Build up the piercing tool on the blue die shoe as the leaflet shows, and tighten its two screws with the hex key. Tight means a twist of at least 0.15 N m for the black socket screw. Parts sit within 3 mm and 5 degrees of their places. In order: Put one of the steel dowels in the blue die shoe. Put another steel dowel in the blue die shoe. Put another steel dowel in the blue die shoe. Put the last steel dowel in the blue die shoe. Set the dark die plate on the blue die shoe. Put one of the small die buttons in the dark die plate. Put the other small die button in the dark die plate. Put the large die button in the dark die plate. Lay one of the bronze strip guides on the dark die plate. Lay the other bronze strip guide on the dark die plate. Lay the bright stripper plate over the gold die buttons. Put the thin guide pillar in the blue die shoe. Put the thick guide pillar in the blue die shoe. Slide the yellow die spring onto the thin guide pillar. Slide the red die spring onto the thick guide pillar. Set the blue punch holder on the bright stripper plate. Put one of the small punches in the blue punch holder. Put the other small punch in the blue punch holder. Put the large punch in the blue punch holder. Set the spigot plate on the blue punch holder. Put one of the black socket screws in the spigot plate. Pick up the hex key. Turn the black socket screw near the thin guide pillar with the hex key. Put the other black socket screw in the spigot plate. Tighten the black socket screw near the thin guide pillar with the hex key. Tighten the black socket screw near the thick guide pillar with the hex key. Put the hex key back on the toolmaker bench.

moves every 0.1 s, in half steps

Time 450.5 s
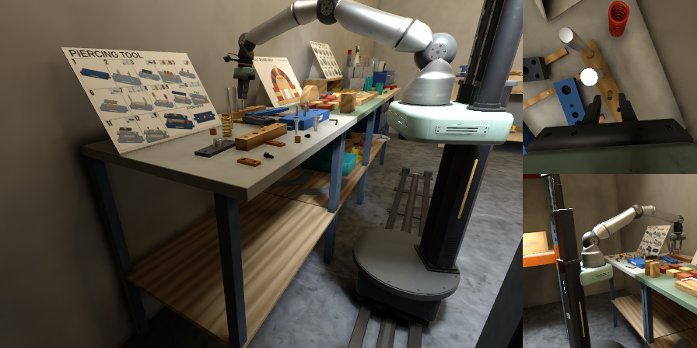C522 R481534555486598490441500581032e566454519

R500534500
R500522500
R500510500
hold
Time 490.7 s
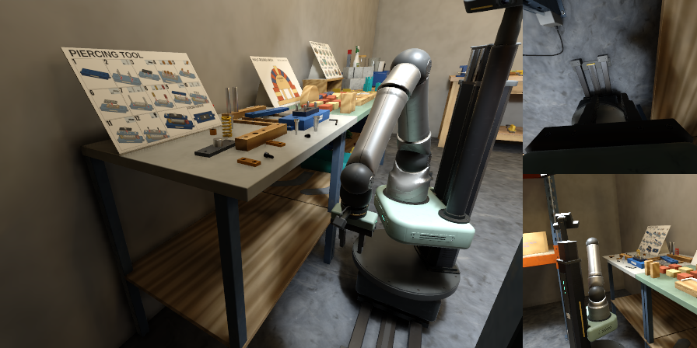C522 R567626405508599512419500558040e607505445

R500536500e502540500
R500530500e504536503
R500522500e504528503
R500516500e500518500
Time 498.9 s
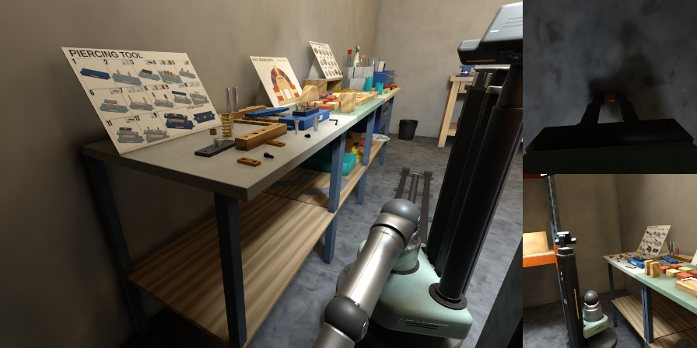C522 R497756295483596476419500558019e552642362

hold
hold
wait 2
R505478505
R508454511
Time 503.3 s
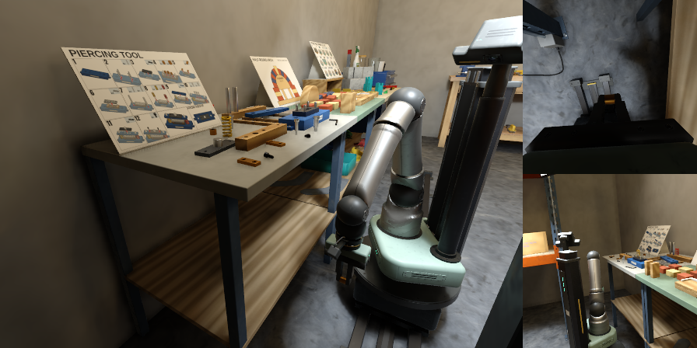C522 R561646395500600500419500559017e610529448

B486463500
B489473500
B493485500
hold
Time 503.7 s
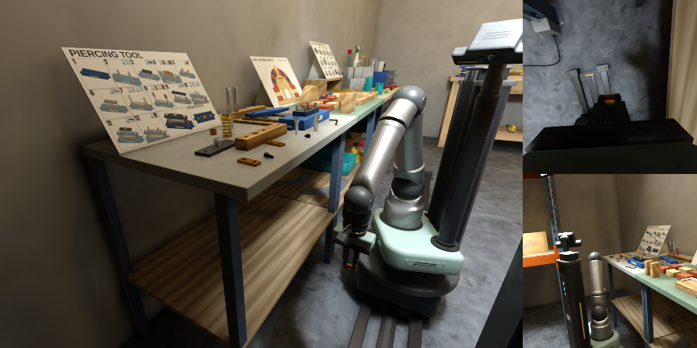C522 R570646409500600500419500559017e618529459

hold
hold
hold
hold
hold
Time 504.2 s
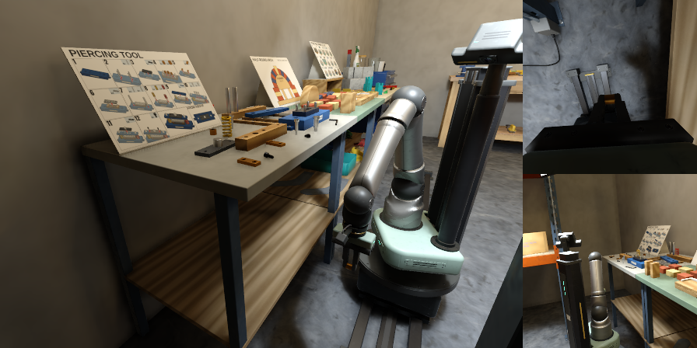C522 R569646409500600500419500559017e617529459

R500496500
R500488500e500490500
R500482500e498480500
R500478500e498474498
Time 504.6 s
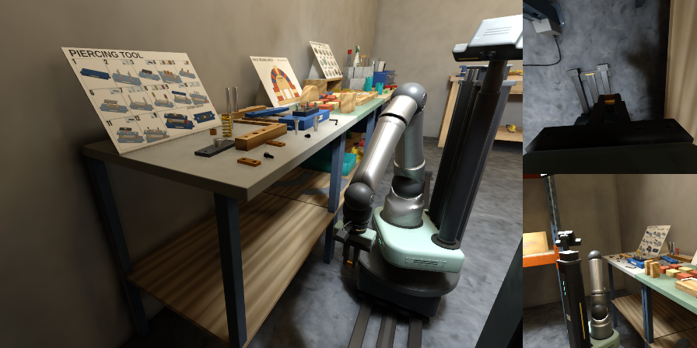C522 R569644409500600500419500559017e617527459

R500472500e500470498
R500464500e500464500
R500460500e500460502
R500454500e502458502
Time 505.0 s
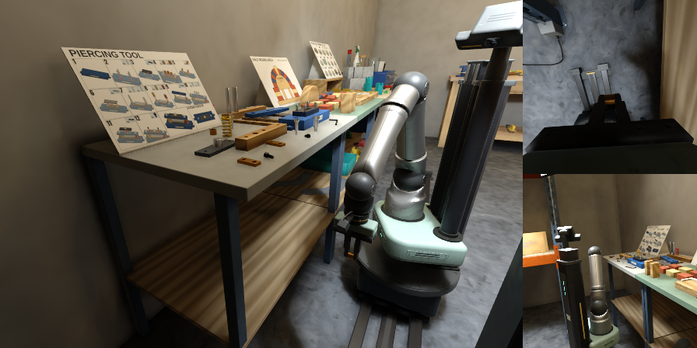C522 R569636409500600500419500559017e617519459

R500448500e505456505
R500452500e504458503
R500460500e500460500
R500460500e500460500
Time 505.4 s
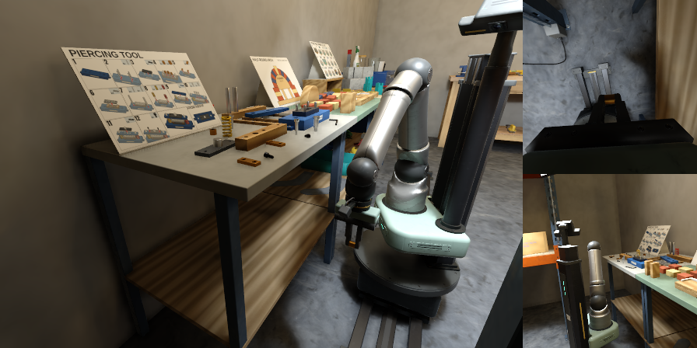C522 R569626409500600500419500559017e618510460

R500458500e500460500
R500460500e500460500
R500462500e498460500
R500462500e500460500
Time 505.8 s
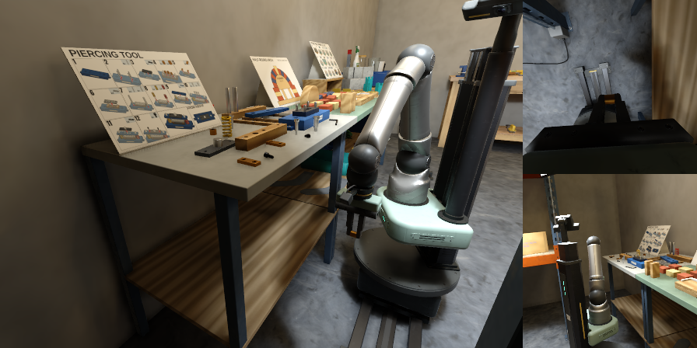C522 R569615409500600500419500559017e618501460

R500462500e500460498
R500458500e500460500
R500460500e500460500
R500458500e500460500
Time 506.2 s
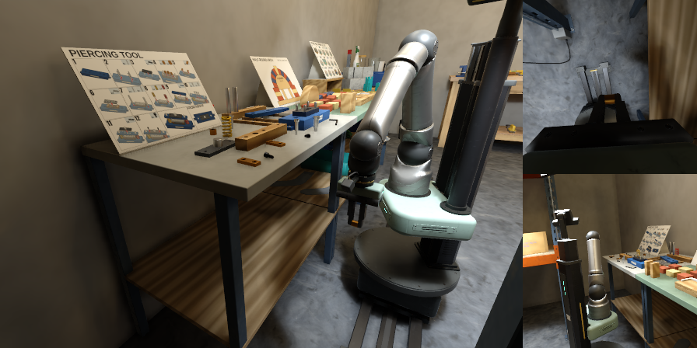C522 R569608409500600500419500559017e618492460

R500460500e500460500
R500460500e500460500
R500462500e500460500
R500462500e498460500
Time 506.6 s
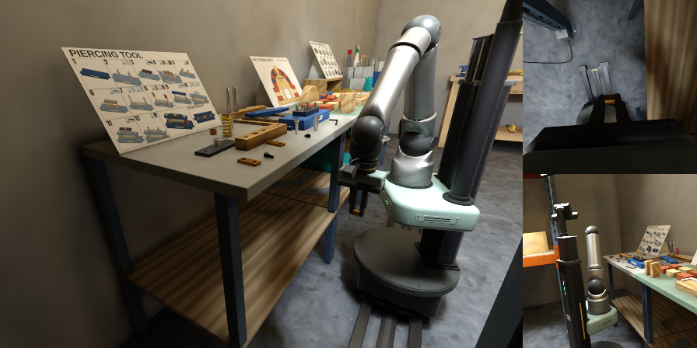C522 R569597409500600500419500559017e618483460

R500460500e500460500
R500458500e502460500
R500460500e500460500
R500462500e498460500
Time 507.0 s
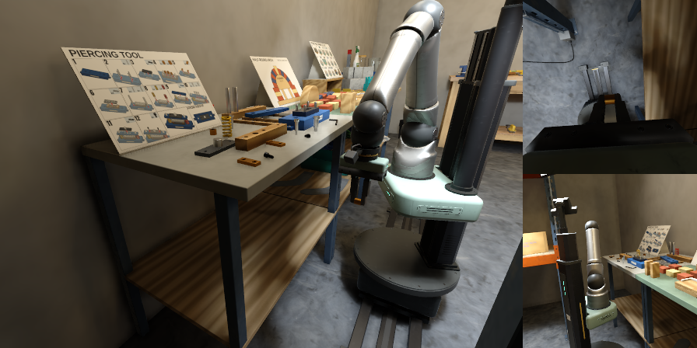C522 R569588409500600500419500559017e618474460

R500458500e500460500
R500458500e500460500
R500458500e500460500
R500462500e500460500
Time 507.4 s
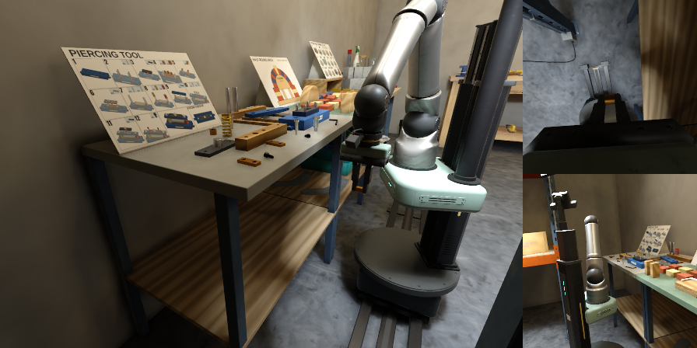C522 R569579409500600500419500559017e618465460

R500460500e500460500
R500462500e500460500
R500462500e500460500
R500462500e500460500
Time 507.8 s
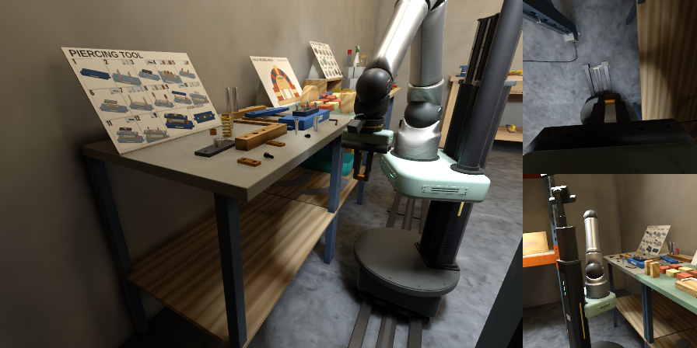C522 R569571409500600500419500559017e618456460

R500460500e500460500
R500460500e500460500
R500458500e500460500
R500460500e500460500
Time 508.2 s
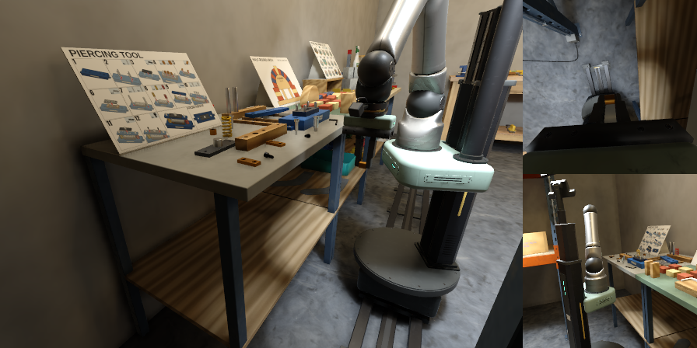C522 R569563409500600500419500559017e618447460

R500460500e500460500
R500460500e500460500
R500460500e500460500
R500462500e500460500
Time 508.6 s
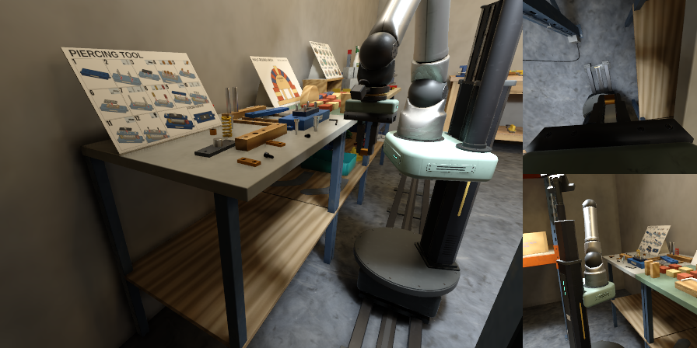C522 R569553409500600500419500559017e618438460

R500466500e498462498
R500472500e495464495
R500478500e496472497
R500484500e498482500
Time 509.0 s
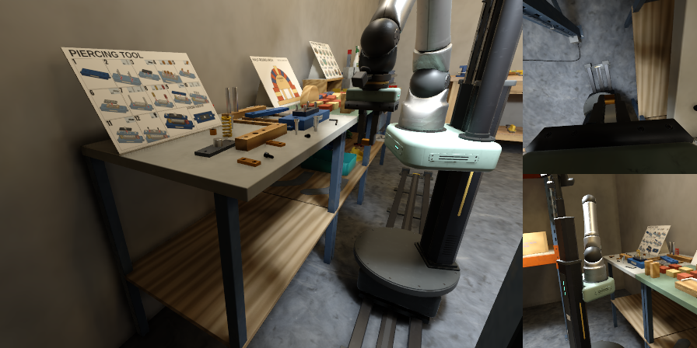C522 R569547409500600500419500559017e617430459

R500490500e500492500
hold
hold
hold
R500494500
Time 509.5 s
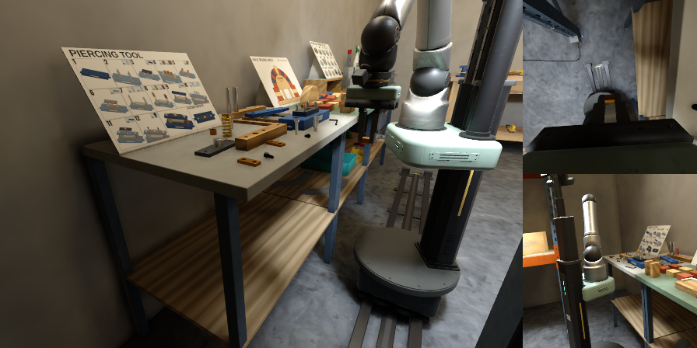C522 R569546409500600500419500559017e617429459

R500482500e500482500
R500470500e498468498
R500460500e500460500
R500450500e505458505
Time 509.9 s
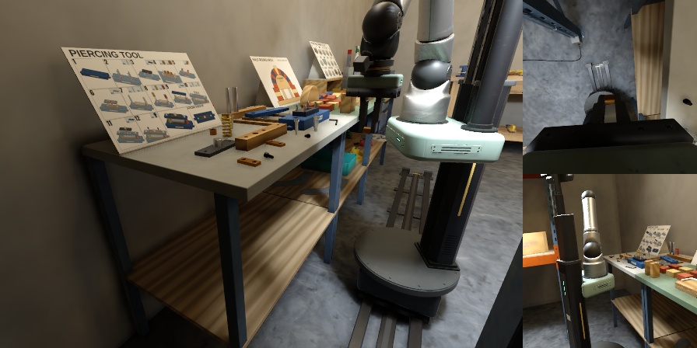C522 R569539409500600500419500559017e618423459

R500448502e505458505
R500456500e502460502
R500464500e498462498
R500462500e500460500
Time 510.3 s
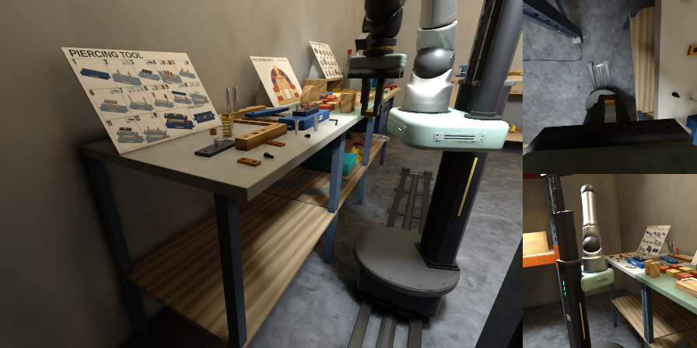C522 R569530409500600500419500559017e618414460

R500462500e500460500
R500458500e500460500
R500460500e500460500
R500460500e500460500
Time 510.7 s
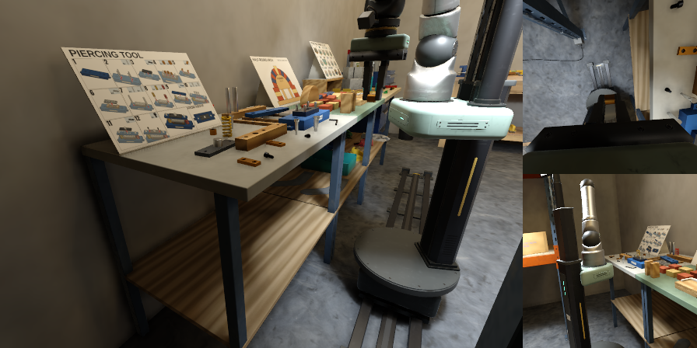C522 R569520409500600500419500559017e618405460

R500462500e500460500
R500462500e500460500
R500464500e498462498
R500472500e495464495
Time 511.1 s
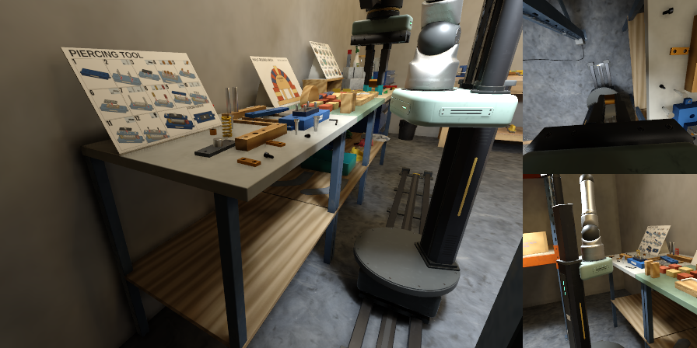C522 R569512409500600500419500559017e618396460

R500484500e495476495
hold
hold
hold
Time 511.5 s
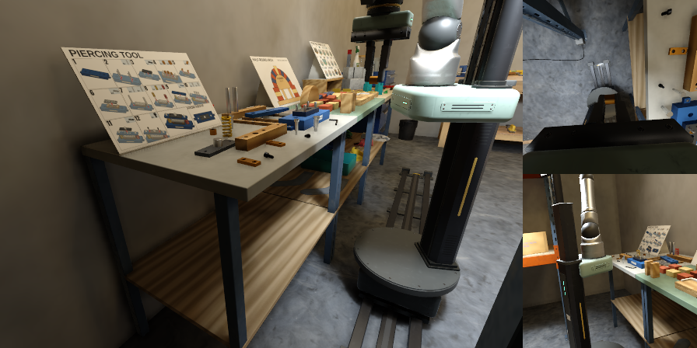C522 R569511409500600500419500559017e617393459

hold
hold
R485506516500508500504
R468516535500518500500
R446526556500530500500
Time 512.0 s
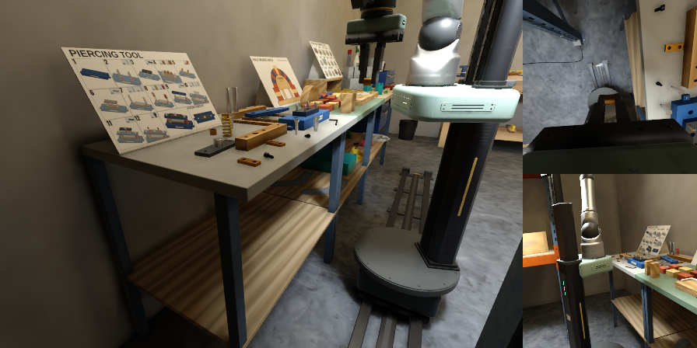C522 R566512413500600500424500564017e616394459

R432534570500540500500
R425538577500542500500
R424538579500542500500
R424538579500544500500
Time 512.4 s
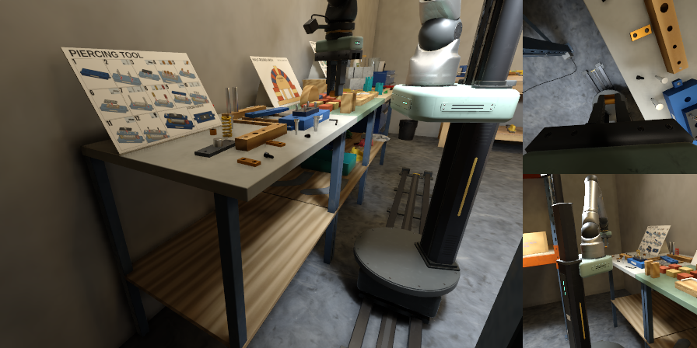C522 R550521429500600500447501585017e606398461

R424538579500544502500
R424538579500544502500
R426536579500542500500
R424536579502542500500
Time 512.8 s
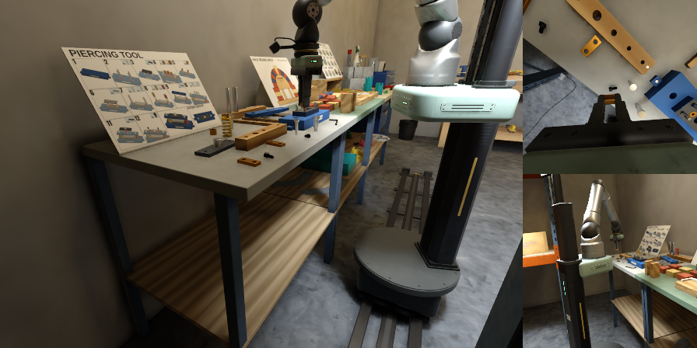C522 R533529447500600500479501598017e593405463

R424538579502542500500
R425538577500544502500
R424538579500544502500
R424538579500542500500
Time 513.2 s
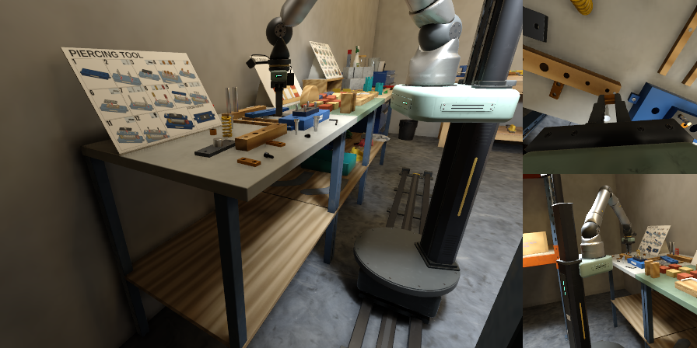C522 R518537462500600500508500600017e580416467

R424538579500542500500
R426538577500542502500
R429536573500540502500
R444528558500532502500
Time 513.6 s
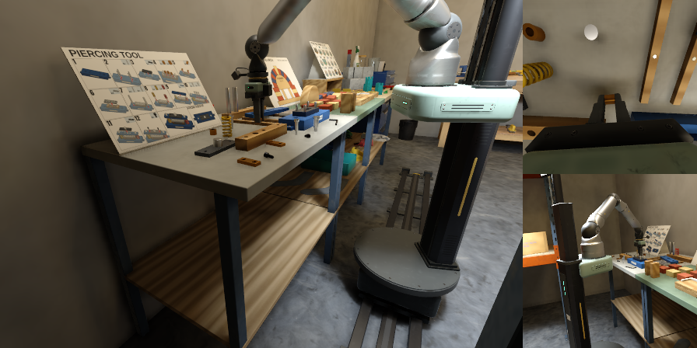C522 R499546482501600500543500590017e568430473

R463518541502522502500
R483508519502512502500
hold
R500500500
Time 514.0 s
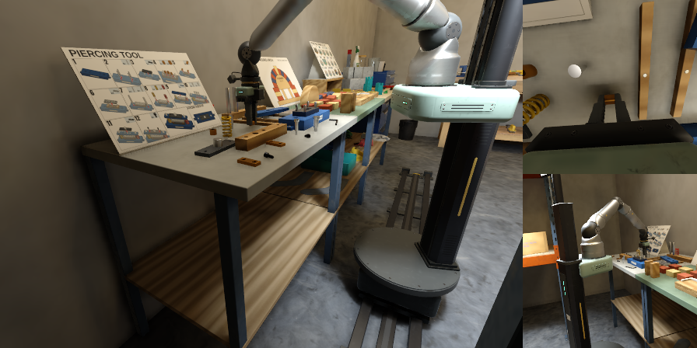C522 R494549487500600500553500585017e565434475

hold
hold
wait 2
R500506500
R500512498
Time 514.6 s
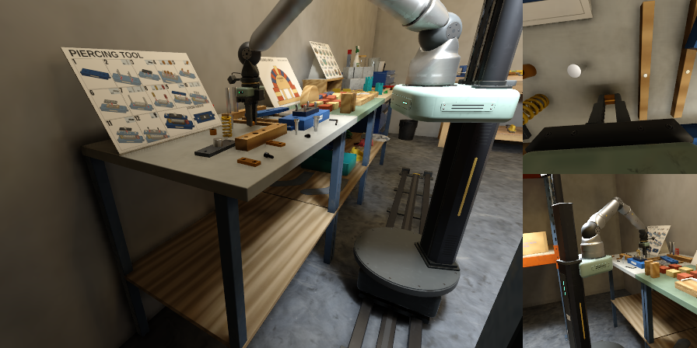C522 R494550487500600500553500585017e565435475

R500512498
R498508500
hold
R500502500
hold
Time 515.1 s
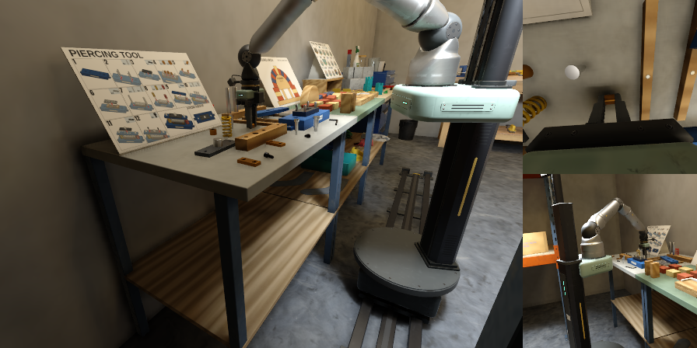C522 R494551487499600500553500585017e564436475

R500500500498500498500
hold
R500500500
hold
hold
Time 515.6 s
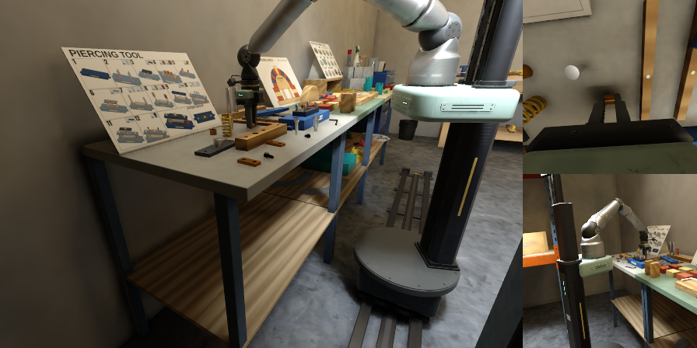C522 R494551487500600500553500585017e564436476

R500500500500500500523
hold
hold
hold
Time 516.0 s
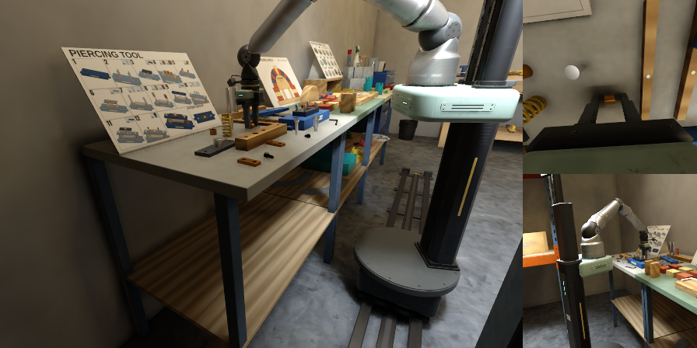C522 R494551487500600500553500585040e564436476

R500488500
R500468500e511482492
R500456500495508503500
R500458500487526508500
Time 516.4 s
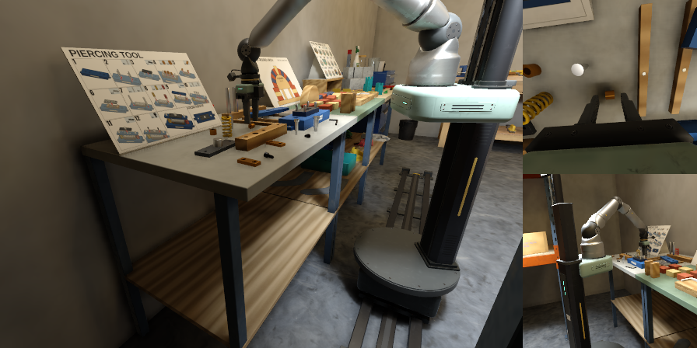C522 R494547487500600499553501585040e566433475

R500470502478540511500
R500484500472546510500
R500494498470548507500
R498498500469548505500
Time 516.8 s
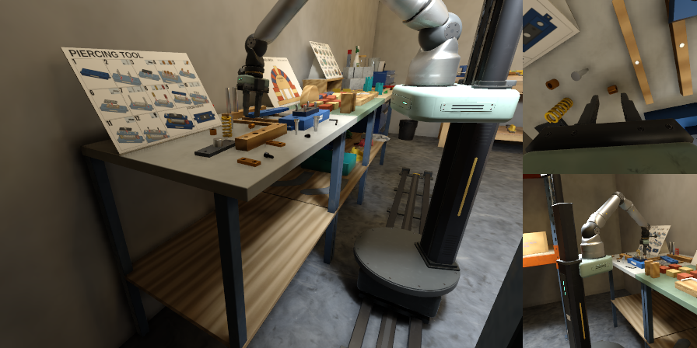C522 R494541487489598481579520558040e569426484

R500500500467546505500
R500498502467544503500
R500496500465544500500
R500498500462544498500
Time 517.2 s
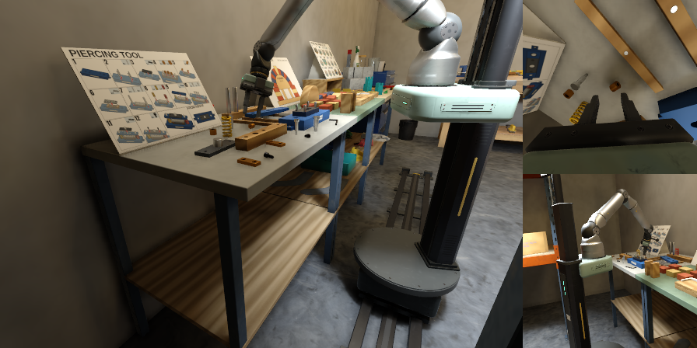C522 R494541487477590463592532521040e571424495

R500498502462542496500
R502498500461540493500
R500496500459538491500
R500496502459536489500
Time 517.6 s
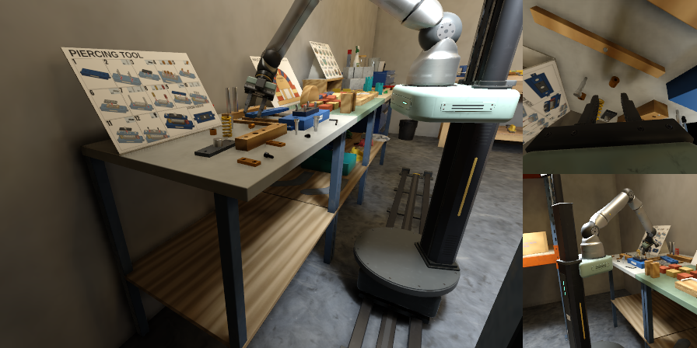C522 R494540487468579448595529486040e572426507

R500496502457534489500
R502496502456532487500e499522542
R502496502460528487500
R502496500469520489500
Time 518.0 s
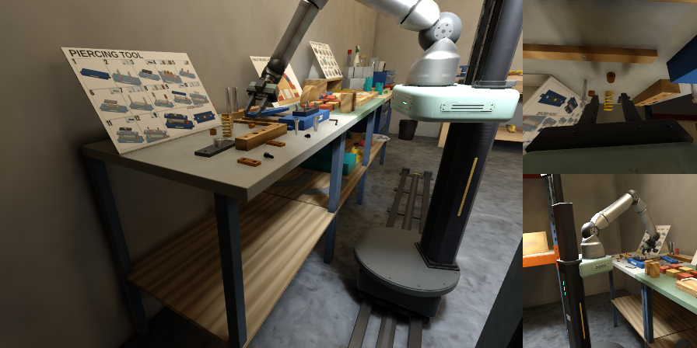C522 R494539487460564434589510455040e572430517

R502498502481512493500
hold
R500500500498502500500
hold
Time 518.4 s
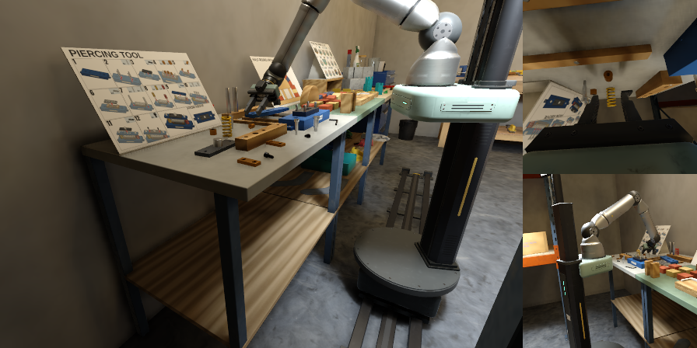C522 R494539487457557430585500447040e572432519

hold
hold
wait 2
R500516498
R501532496500498500500
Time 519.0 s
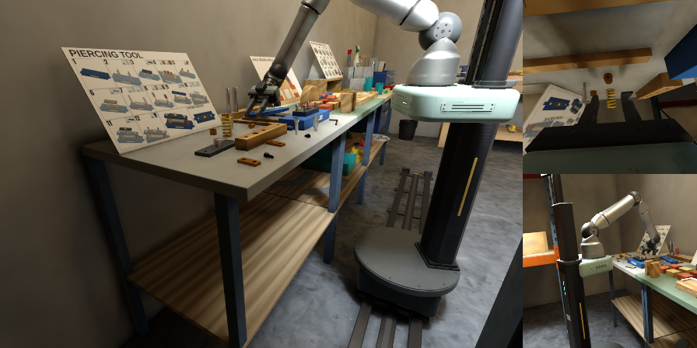C522 R494540487457557430585500447040e571433519

R498542498
R500542498
R500534500
R500522500
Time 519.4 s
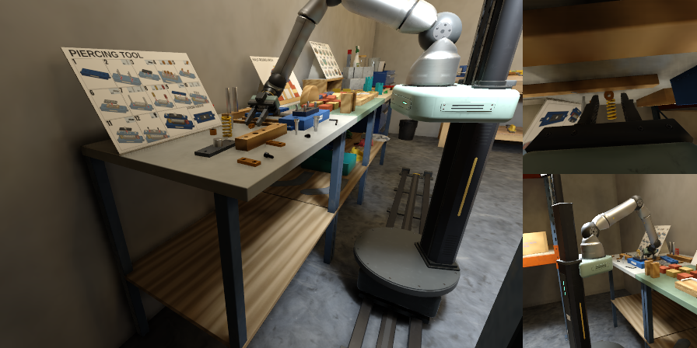C522 R494549487457557430585500448040e568439521

R500510500
R500504500
hold
hold
R500500500500500500460
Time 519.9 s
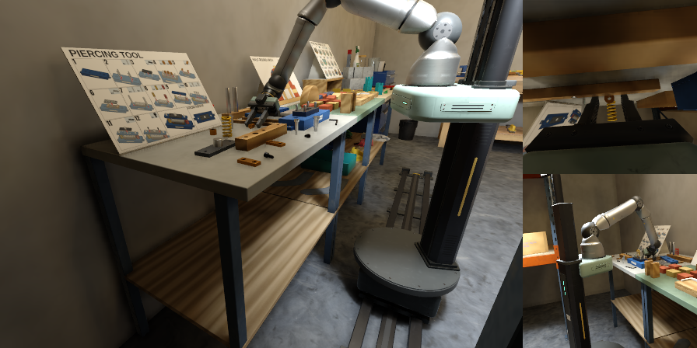C522 R494550487457557430585500448040e568440521

hold
hold
hold
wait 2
R502476500500500500504
